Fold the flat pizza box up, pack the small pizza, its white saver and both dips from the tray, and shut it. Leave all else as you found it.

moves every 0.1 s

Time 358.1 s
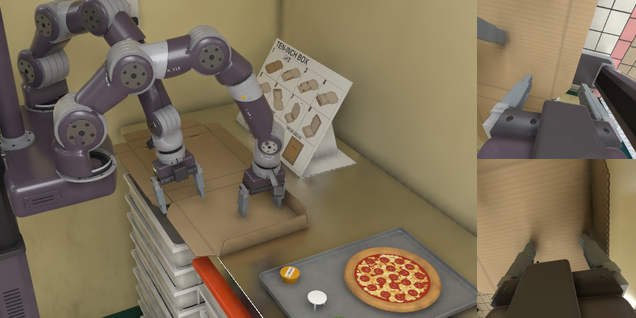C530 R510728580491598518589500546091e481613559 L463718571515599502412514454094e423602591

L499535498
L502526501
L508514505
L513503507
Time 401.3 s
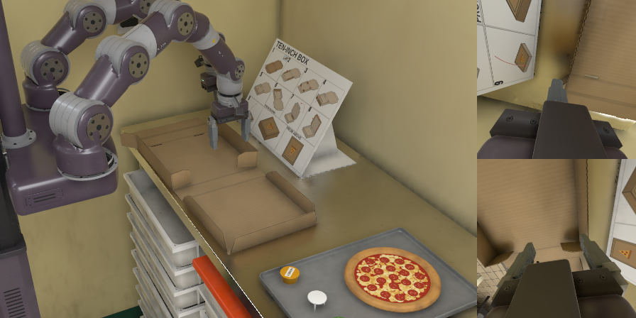C530 R488710639498600506588499547091e458606594 L486710701511599504412512454000e431616665

R467502503506500504503 L506499505
R466504504506500504500
R468507504506500504500
R476516503505500503500
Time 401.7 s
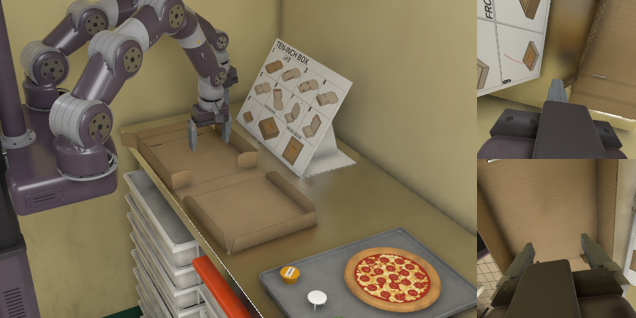C530 R474713641493599515588499547094e453603595 L487710703512599506412513453000e432617666

R486524501504500503500
R493524500
R498520500
R499517499
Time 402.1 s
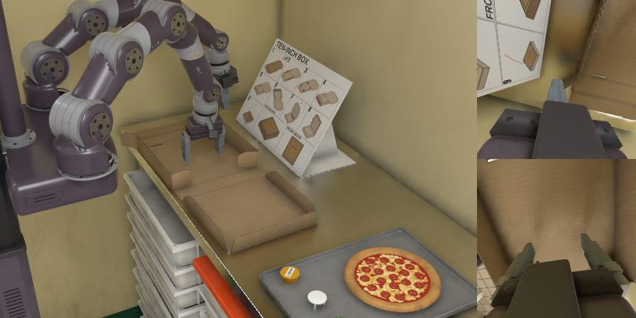C530 R470723641490598518588500547094e454609598 L487710703512599506412513453000e432617666

R500514499
R500511498
R499509498
R499507499
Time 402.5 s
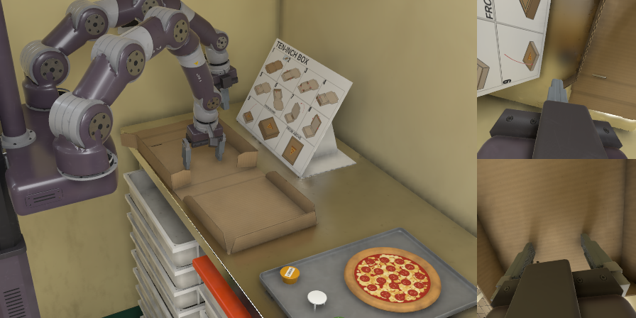C530 R470727641490598518588500547093e455613599 L487710703512599506412513453000e432617666

R499509499
hold
hold
hold
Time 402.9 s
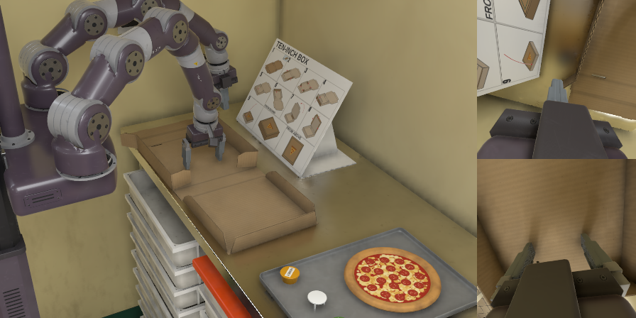C530 R470728641491598518588500547094e455613599 L487710702512599506412513453000e432618666

hold
hold
L501499499
hold
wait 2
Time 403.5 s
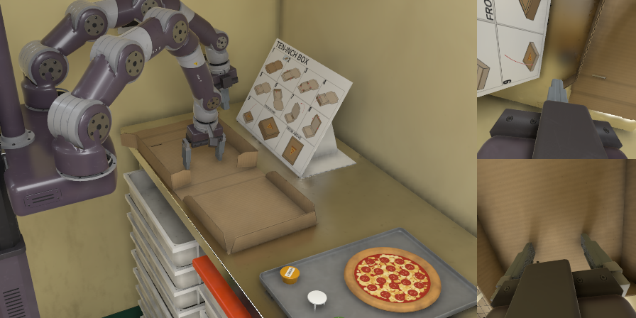C530 R470728641491598518588500547094e455613599 L487710702512599506412513453000e432618666

L500515501
L498529503501499501500
R499509499 L490523508500499502500
L480509510498500504512
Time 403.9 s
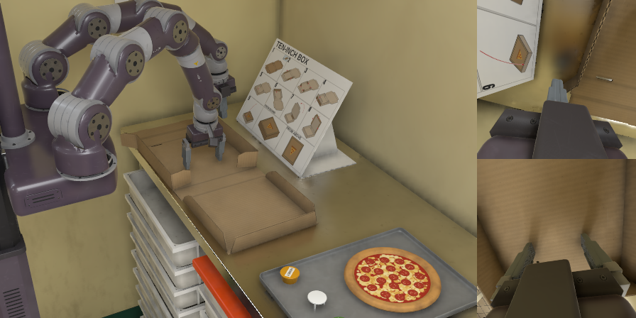C530 R470728641491598518588500547094e455613599 L485719704510599506413511453000e433624668

L476502504497500506500
L478500496496500507540
L483501490497500506531
L490502485499500503511
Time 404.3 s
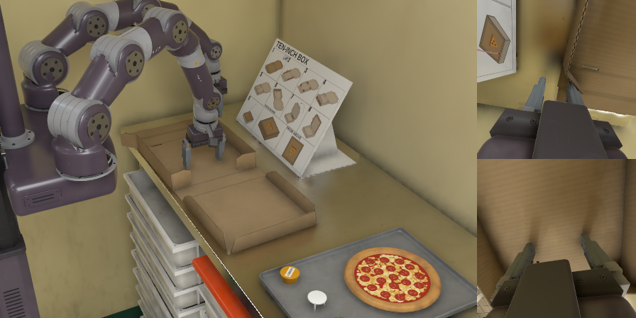C530 R470728641491598518588500547094e455613599 L476720703501600501412501452050e431622669

L500502478
L509501474500500501493
L511501470
L510501469499500500485
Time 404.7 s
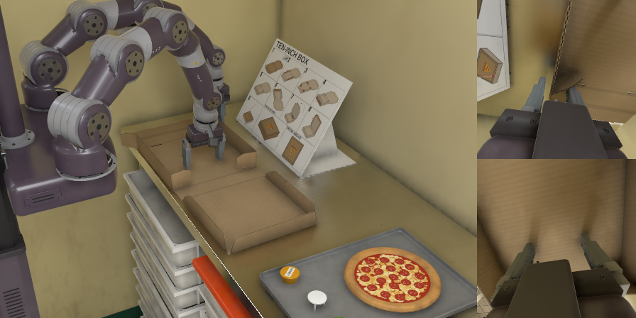C530 R470728641491598518588500547094e455613599 L479721691500600501412500452031e434620664

L511499482
L511499497
L507500502
L503500501500500500500
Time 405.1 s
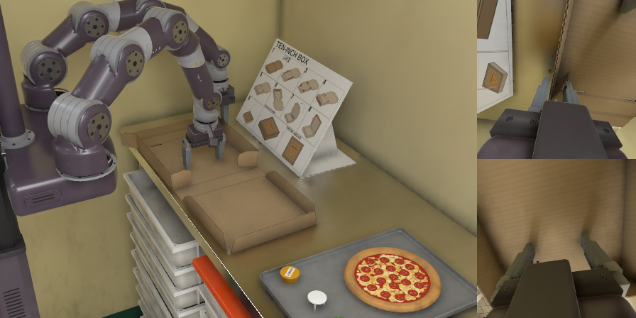C530 R470728641491598518588500547094e455613599 L482720689500600500412500452030e436621661

hold
L500500500500500500481
hold
hold
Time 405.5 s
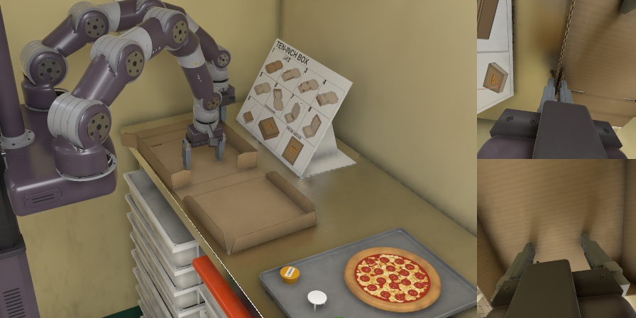C530 R470728641491598518588500547094e455613599 L482720689500600500412500452012e436621661

L500500499500500500497
hold
hold
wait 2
L501500500500500499533
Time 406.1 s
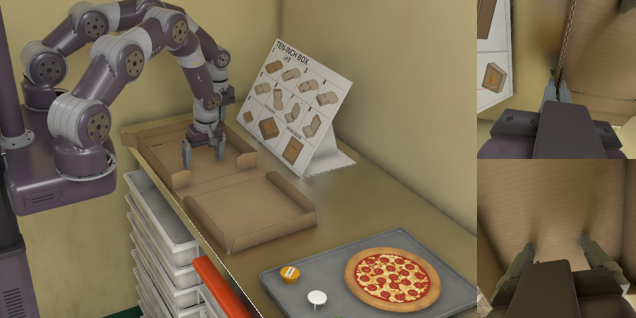C530 R470728641491598518588500547094e455613599 L482720689500600500412500453009e436621661

L497499499
L492498498500499500540
L486496497500499500535
L484493497
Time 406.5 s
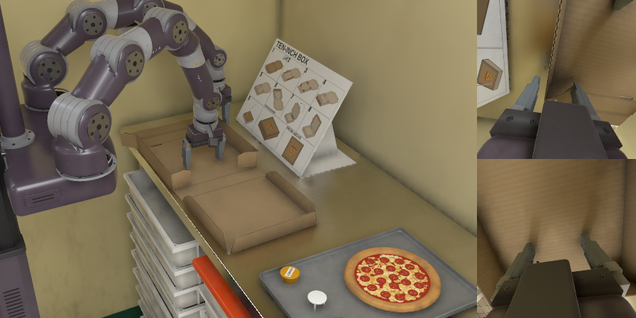C530 R470728641491598518588500547094e455613599 L479719688500600500412500452074e434617661

L484493496
L487493496
L493481497
L497469499500500501482
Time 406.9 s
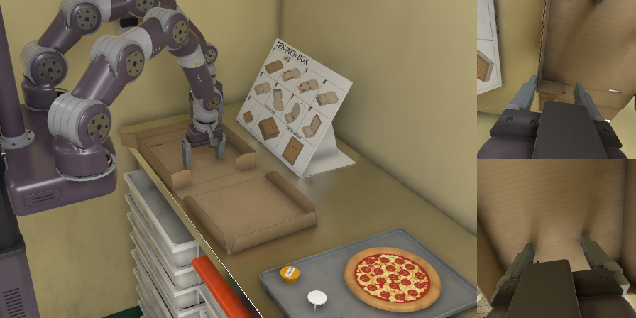C530 R470728641491598518588500547094e455613599 L473716686501600500412501452074e430610660

L482477492
L463493485500500500479
L454500482
L452500481500500501483
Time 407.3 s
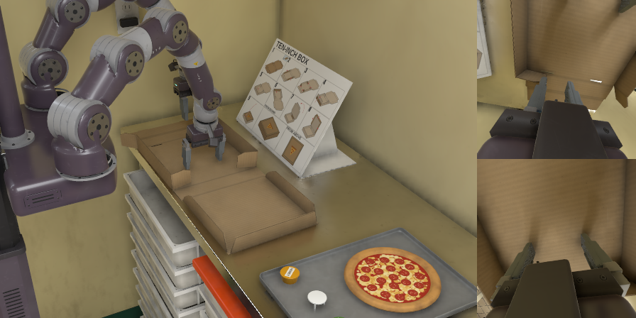C530 R470728641490598518588500547094e455613599 L459709681501600501412502452038e422599657

L453500481
L453500481499500501485
L452501481
L453501481500500501495
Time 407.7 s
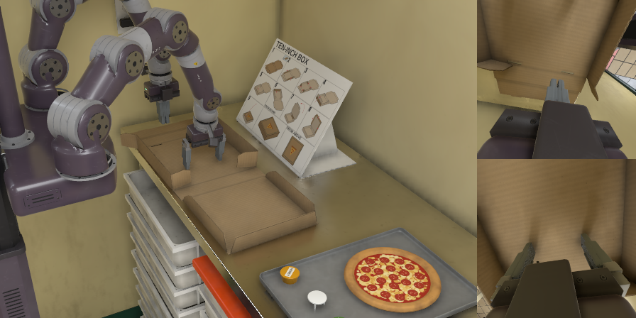C530 R470728641491598518588500547094e455613599 L438709673501600500412501452003e412591654

L454500481
L453500480
L453501481
L456501482
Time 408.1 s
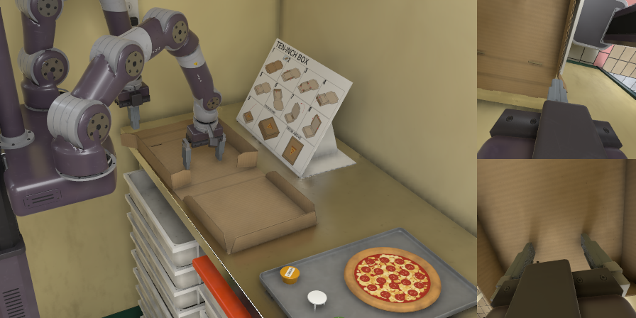C530 R470728641491598518588500547094e455613599 L417710664501600501412501452000e402586651

L474500489
L491500496
hold
hold
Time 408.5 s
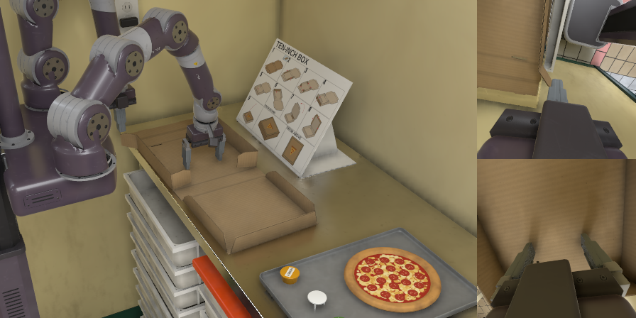C530 R470728641491598518588500547094e455613599 L410710661501600501412501452000e399585650

hold
hold
hold
L501500501
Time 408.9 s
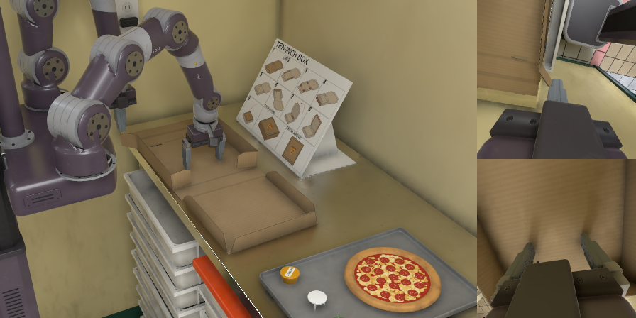C530 R470728641491598518588500547094e455613599 L410710661500600501412501452000e399585650

hold
hold
hold
L501517500500501500500
L501531503
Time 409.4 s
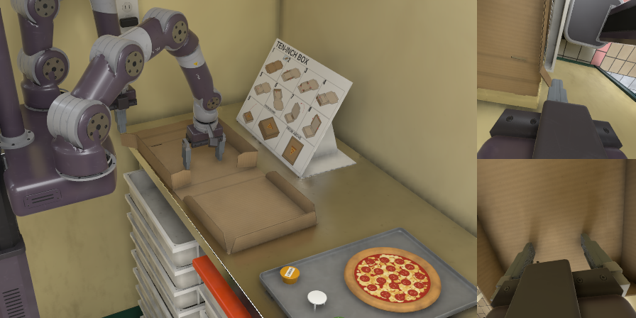C530 R470727641491598518588500547094e455614599 L410713662500600500412501453000e401588652

L502523513
L503510522500500500512
L510503521
L516501515500500500531
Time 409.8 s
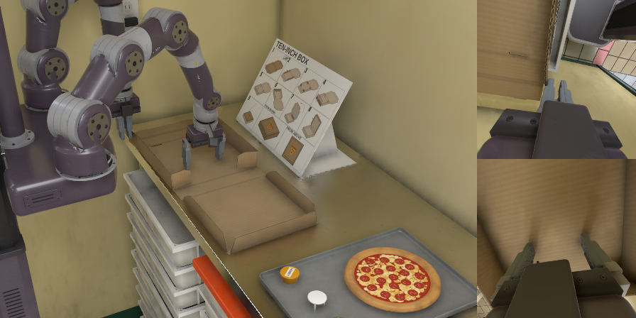C530 R470728641491598518588500547094e455613599 L412720669500600500412500453012e404594660

L518501508
L519502501501500500509
L518502489
L517501478500500500493
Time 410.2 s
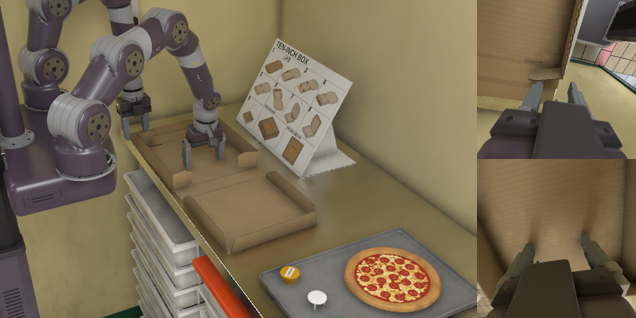C530 R470728641491598518588500547094e455613599 L420720669500600501412500453050e409596658

L518501474
L519501475500500500487
L509500482
L497500489
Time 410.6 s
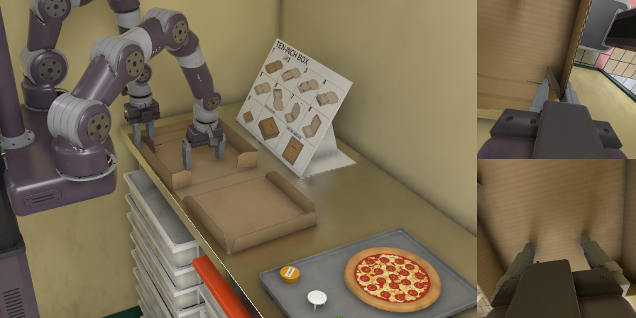C530 R470728641491598518588500547094e455613599 L427721660500600501412500453030e414596651

L494500494
hold
hold
L501500500500500500481
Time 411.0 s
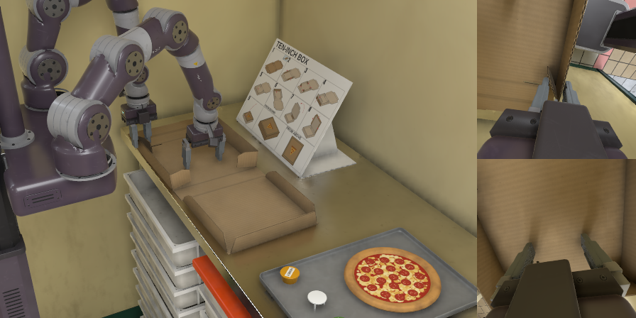C530 R470728641491598518588500547094e455613599 L425721658500600501412500453030e414596650

hold
hold
L500500500500500500497
hold
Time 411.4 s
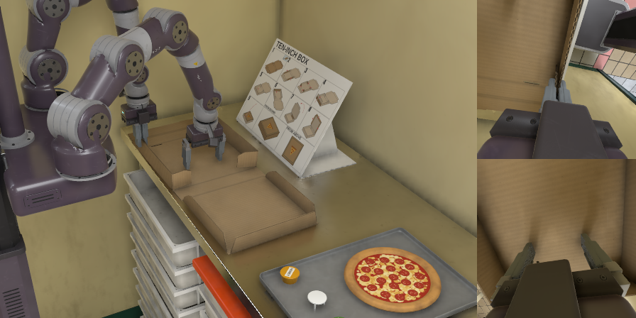C530 R470727641491598518588500547094e455613599 L425721658500600501412500453008e413596650

hold
L501500500500500500503
hold
L501500500500500500531
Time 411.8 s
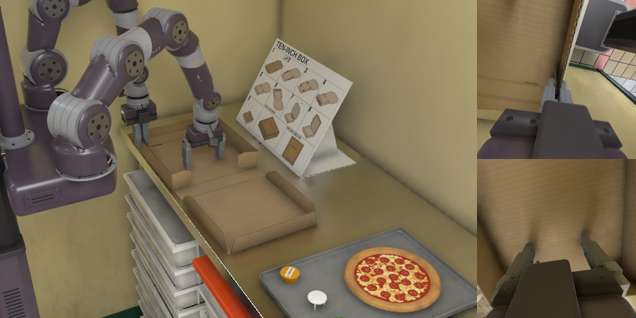C530 R470727641491598518588500547094e455613599 L425721658500600501412501453011e413596650

L504499503
L508498506500500500533
L511496510
L512493512
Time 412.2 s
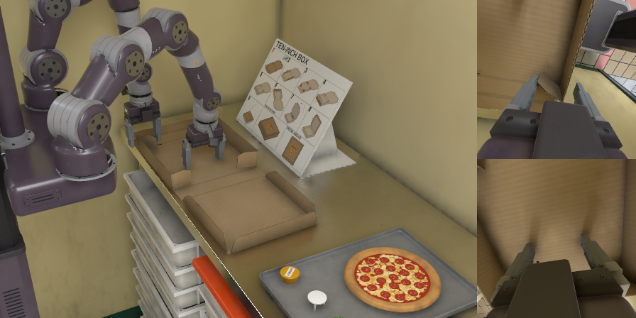C530 R470727641491598518588500547094e455613599 L428720661500600501412501453074e414595651

L513494511
L512493509
L506481504
L502470502500499500500
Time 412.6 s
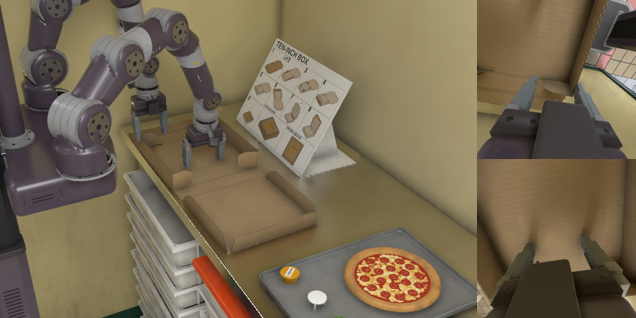C530 R471727642491598518589500546094e455613599 L432715665500600501412501453074e412592651

L502478509499495500500
L503493516499489501503
L504501516499485501500
L504501513500483500504
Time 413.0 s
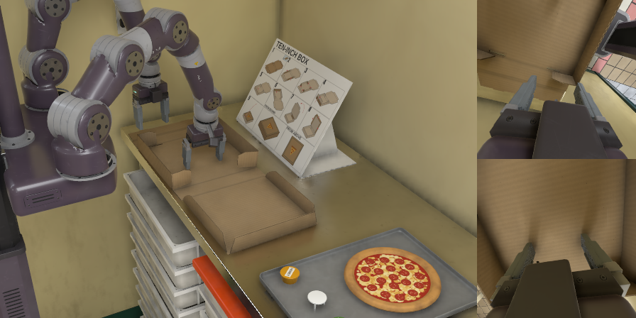C530 R471727642491598518589500546094e455613599 L433709670500600499420500440077e410590653

L503500511500483500500
L503500510500483500500
L503501510500482500500
L503501511500482501500
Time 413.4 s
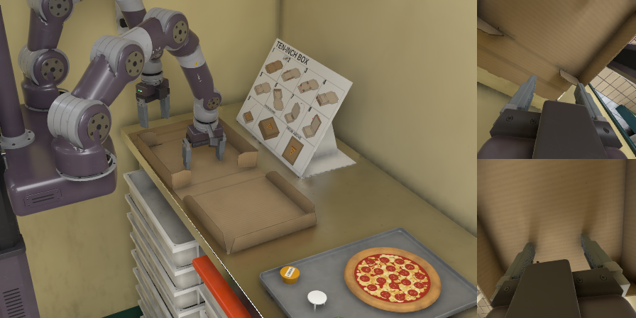C530 R471727642491598518589500546094e455613599 L434710675500600499439499421078e410591656

L504500511499483501500
L504500510499483500504
L503500511500483500500
L503501511500483500500
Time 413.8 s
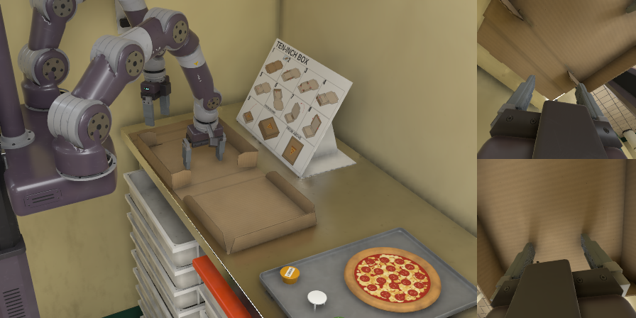C530 R471727642491598518589500546094e455613599 L435710680500600497462498407082e410593659

L503501510500482500500
L503500510500482500500
L503500510500483500500
L503500511500483501503
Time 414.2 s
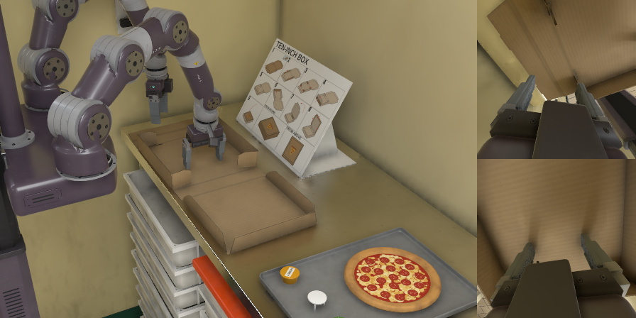C530 R471727642491598518589500546094e455613599 L437710685501600497489497401082e410594662

L503501511499483501500
L504501511500483500500
L503501510500483500500
L503501510500483500500
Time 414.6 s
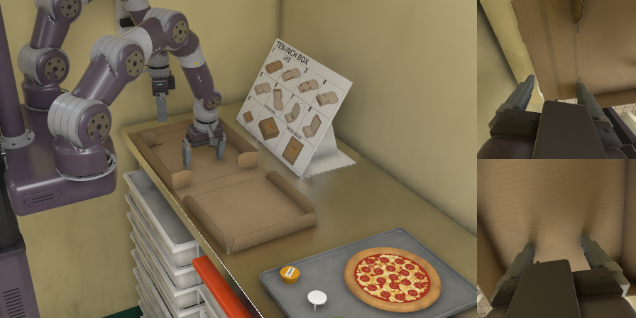C530 R471728642491598518589500546094e455613599 L438711690501600496512496401085e411596665

L503501510500482500500
L503502511500483500500
L503506512500485500500
L504512512500487500500
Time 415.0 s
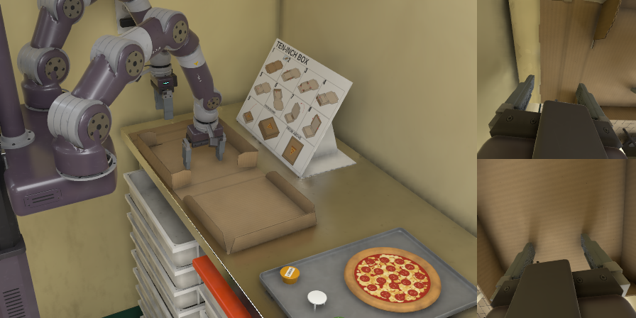C530 R471727642491598518589500546094e455613599 L439712695502600496538495408085e411599668

L502520507500492500500
L501526501
L500525499
L500520499
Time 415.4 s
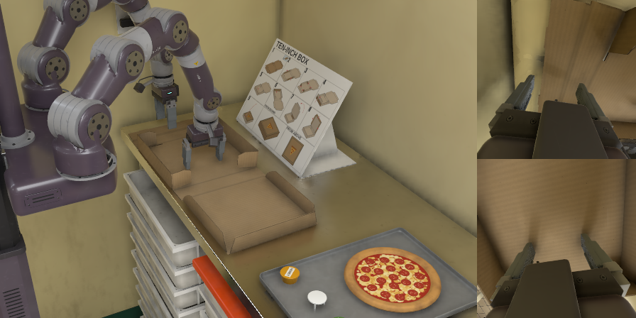C530 R471728642491598518589500546094e455613599 L439723698502600495547495412085e414607673

L500515499
L500511499
L500506499
hold
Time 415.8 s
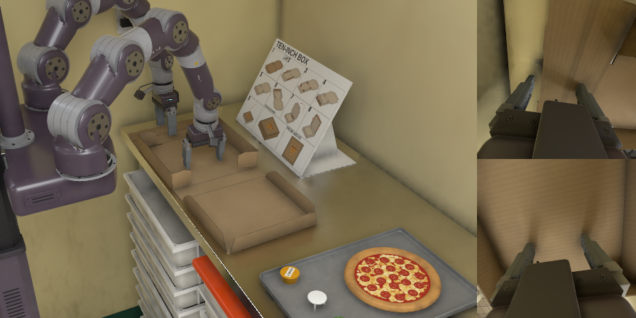C530 R471727642491598519589500546094e455614599 L439727698503600497547496412085e415610674

hold
L505502496
L508502493498501500500
L509502492
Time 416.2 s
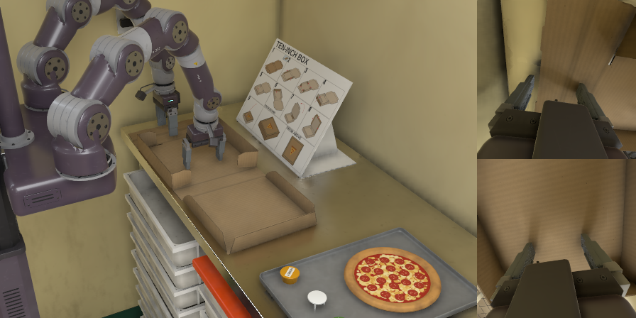C530 R471727642491598518589500546094e455614599 L440727697502600497547497412086e417611673

L508503491
L506503491497501498500
L505503492
L504502492499501500500
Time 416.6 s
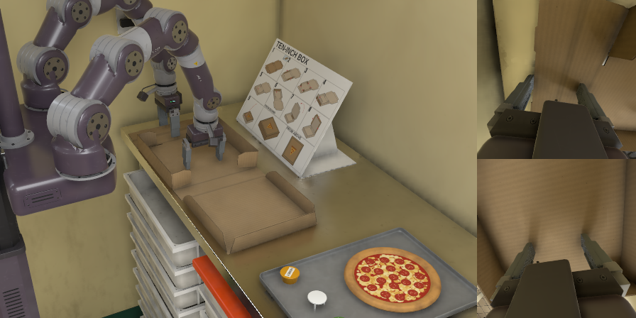C530 R471728642491598518589500546094e455614599 L442727695502600497547496412088e417610672

L505501492501501501500
L504499492502501502500
L503498492504501503500
L502498492506501504500
